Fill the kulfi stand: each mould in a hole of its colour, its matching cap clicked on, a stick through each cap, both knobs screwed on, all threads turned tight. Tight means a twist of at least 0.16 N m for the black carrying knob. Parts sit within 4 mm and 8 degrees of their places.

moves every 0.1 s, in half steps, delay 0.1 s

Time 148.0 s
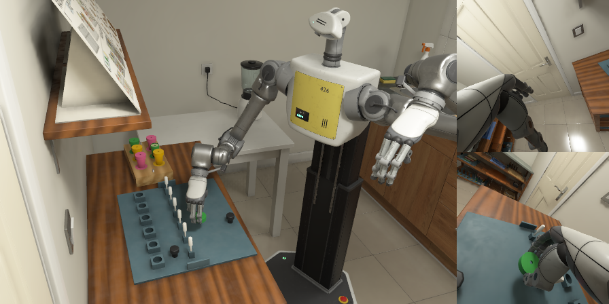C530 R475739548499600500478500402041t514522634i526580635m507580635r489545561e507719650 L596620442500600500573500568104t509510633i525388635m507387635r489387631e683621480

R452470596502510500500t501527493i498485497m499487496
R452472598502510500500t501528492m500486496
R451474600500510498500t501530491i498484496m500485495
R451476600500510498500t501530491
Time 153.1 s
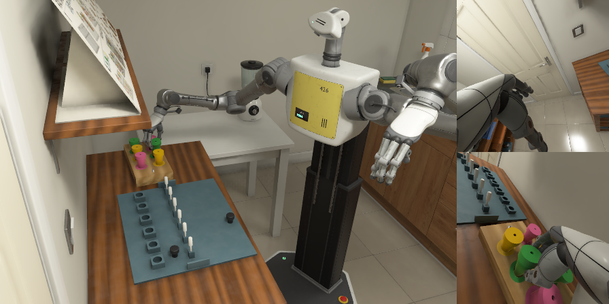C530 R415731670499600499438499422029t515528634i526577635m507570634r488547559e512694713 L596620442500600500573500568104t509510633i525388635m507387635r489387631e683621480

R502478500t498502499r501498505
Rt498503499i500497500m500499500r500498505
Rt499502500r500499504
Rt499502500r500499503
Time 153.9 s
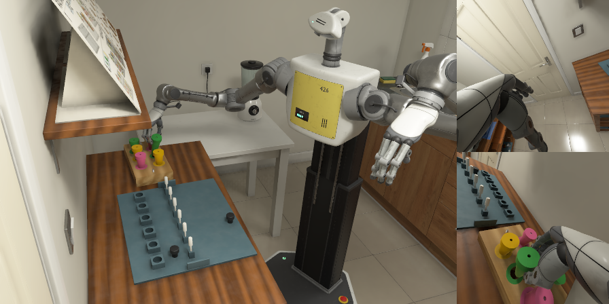C530 R415726670499600499438499422033t514525634i526576636m507573635r489544567e512692714 L596620442500600500573500568104t509510633i525388635m507387635r489387631e683621480

Rt500502499m500501500
Rt500501499
Rt500499500i500501500m500502500r500500503
hold
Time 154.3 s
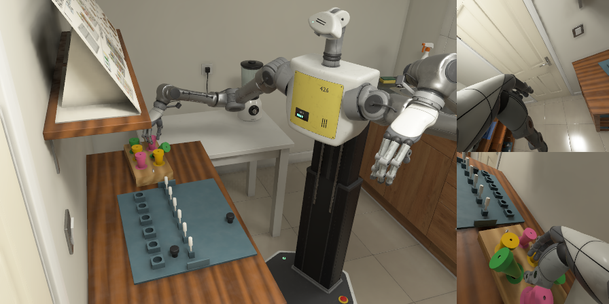C530 R415726670499600499438499422031t515527634i525574636m507574635r489543569e512692714 L596620442500600500573500568104t509510633i525388635m507387635r489387631e683621480

Rr500500502
hold
hold
hold
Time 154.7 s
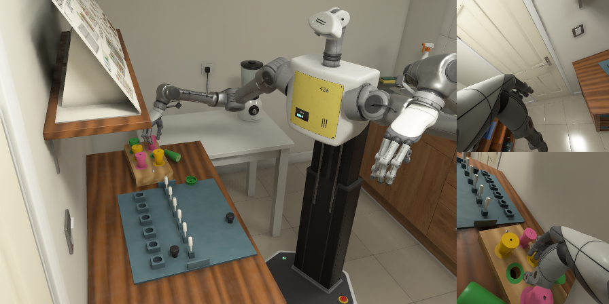C530 R415726670499600499438499421034t514525634i525576636m507576635r489543572e512692714 L596620442500600500573500568104t509510633i525388635m507387635r489387631e683621480

hold
hold
hold
hold
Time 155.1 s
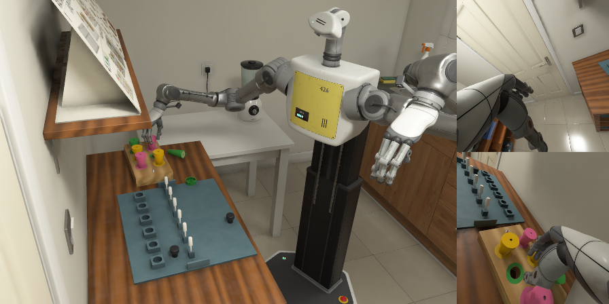C530 R415726670499600499438499421034t514525634i525576636m507576635r489543572e512692714 L596620442500600500573500568104t509510633i525388635m507387635r489387631e683621480

hold
hold
hold
hold
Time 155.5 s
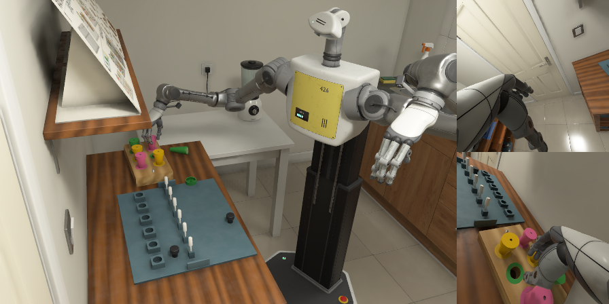C530 R415726670499600499438499421034t514525634i525576636m507576635r489543572e512692714 L596620442500600500573500568104t509510633i525388635m507387635r489387631e683621480

hold
hold
hold
hold
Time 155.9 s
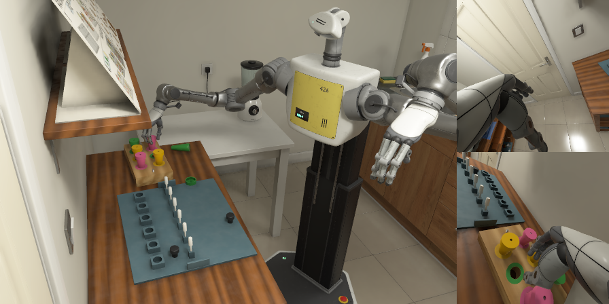C530 R415726670499600499438499421034t514525634i525576636m507576635r489543572e512692714 L596620442500600500573500568104t509510633i525388635m507387635r489387631e683621480

hold
hold
hold
hold
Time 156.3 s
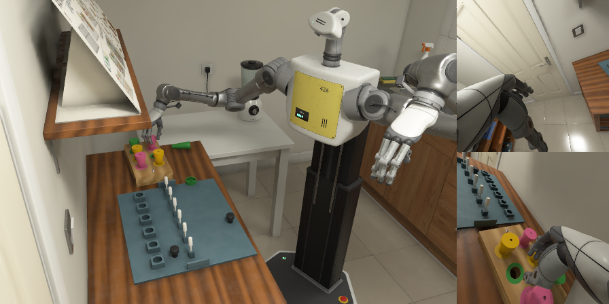C530 R415726670499600499438499421034t514525634i525576636m507576635r489543572e512692714 L596620442500600500573500568104t509510633i525388635m507387635r489387631e683621480

hold
hold
hold
hold
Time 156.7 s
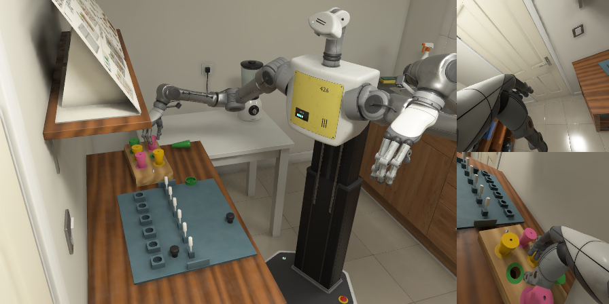C530 R415726670499600499438499421034t514525634i525576636m507576635r489543572e512692714 L596620442500600500573500568104t509510633i525388635m507387635r489387631e683621480

hold
hold
hold
hold
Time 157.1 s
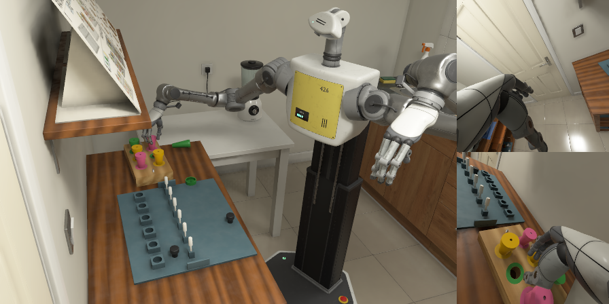C530 R415726670499600499438499421034t514525634i525576636m507576635r489543572e512692714 L596620442500600500573500568104t509510633i525388635m507387635r489387631e683621480

R505498503500504502500t500498500i500503500m500503500
R508498508499510504500t499494500i500506500m500506500
R513500513499518506500t499491500i500509500m500509500
R521502517498524508500t498490500i500510500m500510500
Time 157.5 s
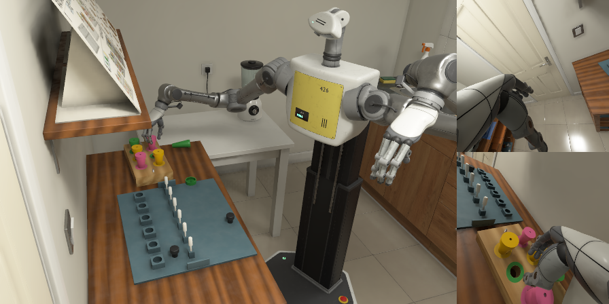C530 R417726672497600499432497426045t514520634i525582636m507582635r489543572e515694715 L596620442500600500573500568104t509510633i525388635m507387635r489387631e683621480

R526502522498530510500
R525502524495532511500
R525504524495534511500
R527504524496534509500
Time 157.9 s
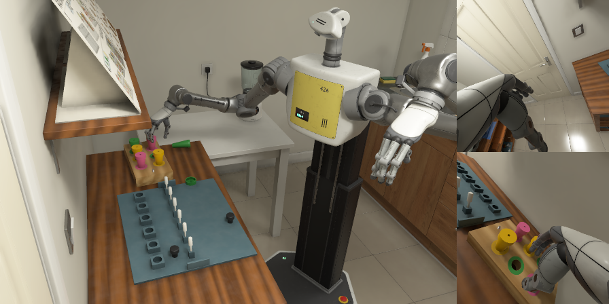C530 R421726676490599498419490442058t513514634i525588636m507589635r489543572e525700714 L596620442500600500573500568104t509510633i525388635m507387635r489387631e683621480

R526502522495534511500e556546467
R525504524494534511500e556546461
R527504524494534511500e554542459
R527504524494532511500e551540456
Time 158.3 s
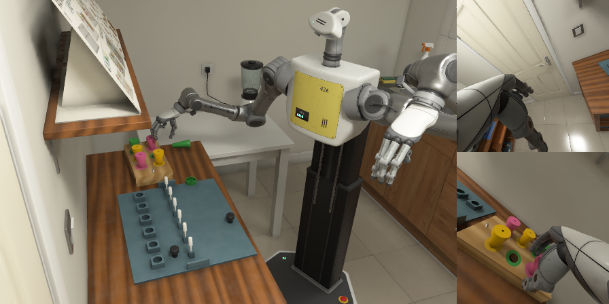C530 R426727681481598497408481465059t512514634i525588636m507589635r489543572e538709708 L596620442500600500573500568104t509510633i525388635m507387635r489387631e683621480

R525506524492532510500
R525506524490534510500
R525506524490534508500
R525506524490532508500
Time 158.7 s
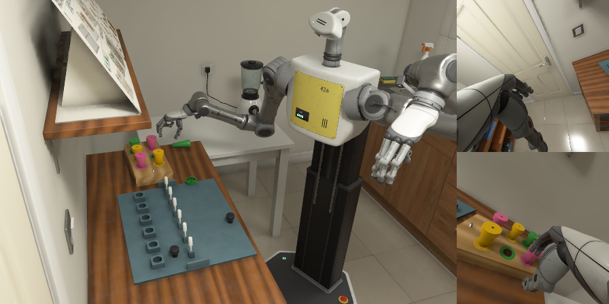C530 R431728686473596496404472491059t512514634i525588636m507589635r489543572e549717698 L596620442500600500573500568104t509510633i525388635m507387635r489387631e683621480

R523506524490532510500
R523504524490532510500
R525506526488532510500
R525508526488532510500
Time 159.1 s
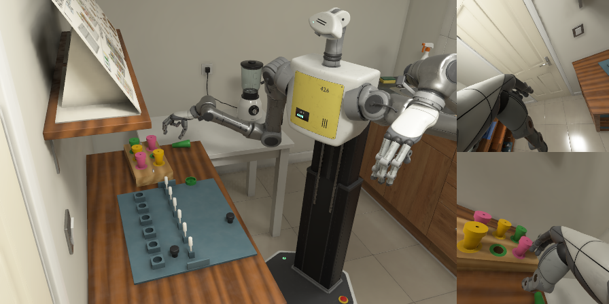C530 R436729691465593495407466516059t512514634i525588636m507589635r489543572e556723685 L596620442500600500573500568104t509510633i525388635m507387635r489387631e683621480

R523506524488532510500
R523506524486532509500
R523508526484532509500
R525510526484532509500e516508446
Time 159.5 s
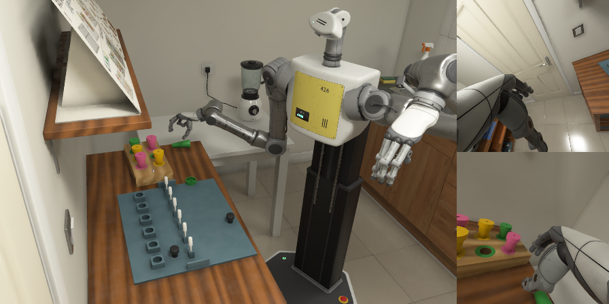C530 R441730696457590495417463541059t512514634i525588636m507589635r489543572e562728670 L596620442500600500573500568104t509510633i525388635m507387635r489387631e683621480

R523508526484530509500e521504462
R523508526484530509500e521502472
R523510526482530508500e520500474
R525510526481530510500e518500475
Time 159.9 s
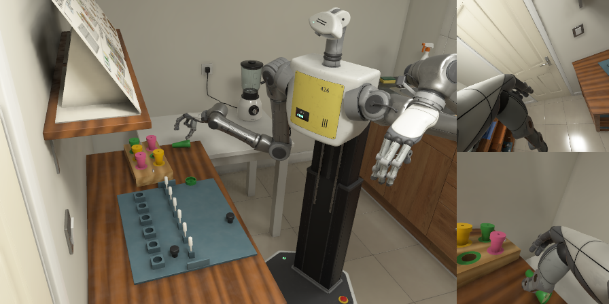C530 R447732702448585494434465566059t512514634i525588636m507589635r489543572e567728660 L596620442500600500573500568104t509510633i525388635m507387635r489387631e683621480

R523508526481528510500e517500479
R525510526480528508500e514500483
R525512526478528507500e514498485
R525512526478528507500e513498487
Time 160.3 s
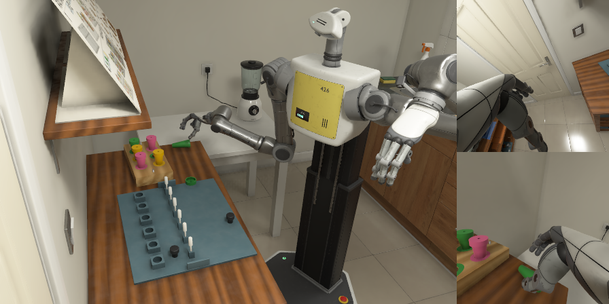C530 R452733707442581493450471582059t512514634i525588636m507589635r489543572e570728657 L596620442500600500573500568104t509510633i525388635m507387635r489387631e683621480

R525512526480528508500e512498490
R523512526477526509500e513500495
R523514526476526509500e513498499
R523516526476526507500e512496501
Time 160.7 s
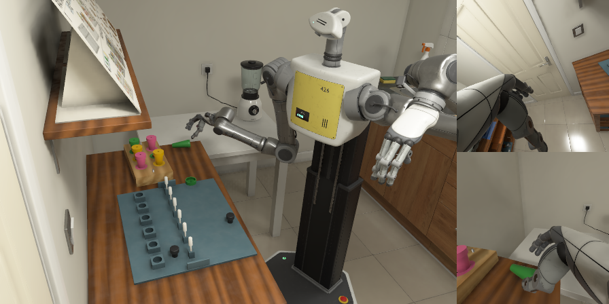C530 R457735712435575492469483594059t512514634i525588636m507589635r489543572e573728655 L596620442500600500573500568104t509510633i525388635m507387635r489387631e683621480

R523518526478524507500e513496505
R520520523480520506500e514498509
R513520517487514505500e512498509
R508518512491508502500e509496506
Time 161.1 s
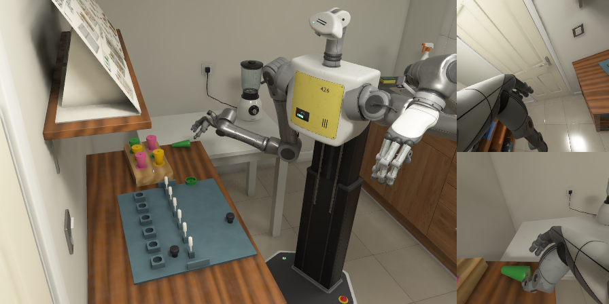C530 R461740717429570492487498599059t512514634i525588636m507589635r489543572e577727657 L596620442500600500573500568104t509510633i525388635m507387635r489387631e683621480

R503512505e505498503
Re502500502
R500502502500500500500
R501500504
R499500504
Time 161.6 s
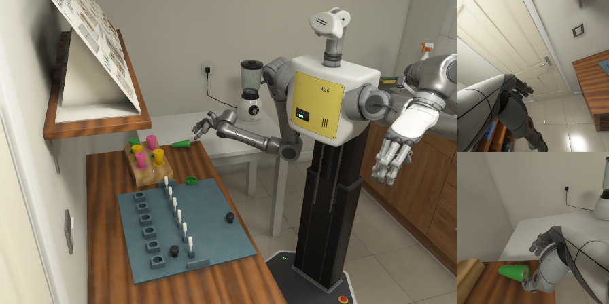C530 R462741717429570492489500599059t512514634i525588636m507589635r489543572e577727657 L596620442500600500573500568104t509510633i525388635m507387635r489387631e683621480

R491504502e494500507
R481508502e490500516
R471512502e484502527
R461516502e480502535
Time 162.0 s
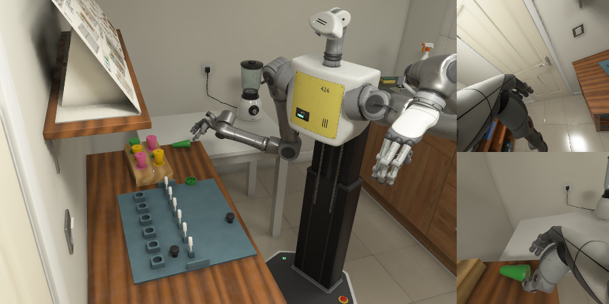C530 R458743717429570492488500599059t512514634i525588636m507589635r489543572e575727661 L596620442500600500573500568104t509510633i525388635m507387635r489387631e683621480

R459518501e478500536
R463520500e480498535
R477524501e493496533
R491528502e504492529
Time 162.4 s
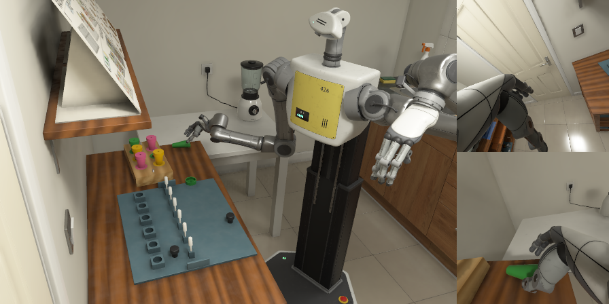C530 R451746717429570492489500599059t512514634i525588636m507589635r489543572e572727667 L596620442500600500573500568104t509510633i525388635m507387635r489387631e683621480

R498530502e509492524
R500530502t501504500i500499500m500498500e506496511
R502526502t501507500i500495500m500495500e502500498
R502520500t502510500i500492500m500491500e499502494
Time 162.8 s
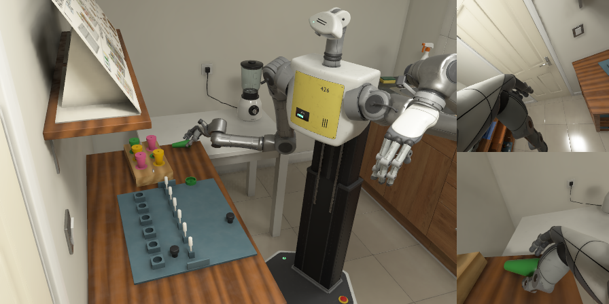C530 R450753717429570492489500599056t513515634i525588636m507588635r489543572e573726671 L596620442500600500573500568104t509510633i525388635m507387635r489387631e683621480

R500512500t502511500i500490500m500490500
Rt502510500i500489500m500489500
Rt501503500i500494500m500495500
Rt500499500m500499500
